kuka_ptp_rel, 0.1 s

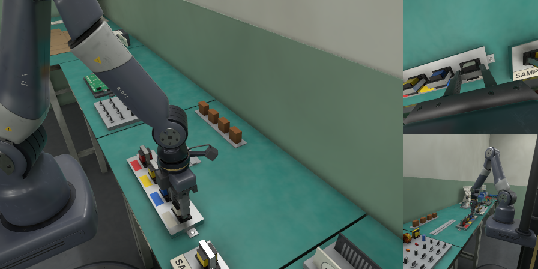R joints 26 34 115 0 31 -26, 354 -144 56, 0 0 -100, 0 -100 0, 44. Torso joints 507. Base. Camera 170 -627 618, 38 72 -58, 87 -49 -5

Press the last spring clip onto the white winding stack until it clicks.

PTP_REL {A1 0.00, A2 -0.14, A3 -0.01, A4 0.00, A5 0.15, A6 0.00}
GRIP(34.7)
